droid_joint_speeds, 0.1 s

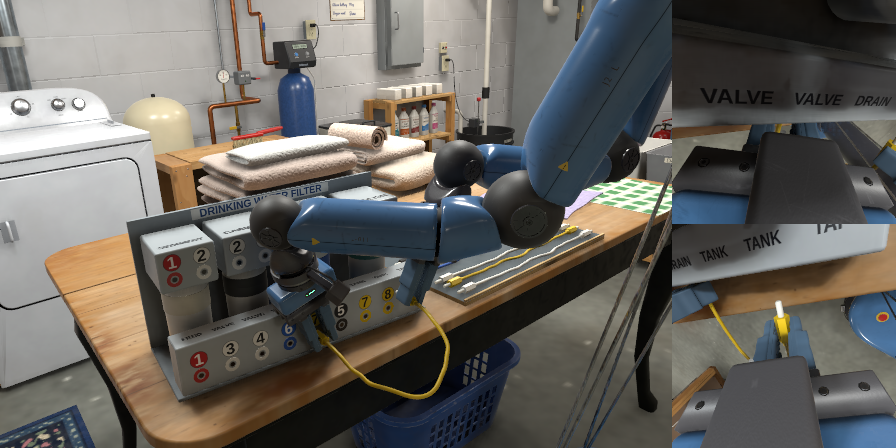R joints -55 16 86 -3 -81 83, 398 212 83, 25 26 -93, -44 -83 -35, 14. L joints 22 19 75 16 -103 -46, 504 320 39, -6 -31 -95, -44 -84 30, 22. Torso joints 698. Base. Camera 87 926 485, 50 -80 -33, -86 -51 -5

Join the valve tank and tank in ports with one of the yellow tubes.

[-0.01, 0.00, 0.00, -0.01, 0.00, 0.01, 1.00, 0.01, -0.01, 0.08, 0.01, -0.06, 0.01, 0.69, 0.000, 0.000, 0.000, 0.00]
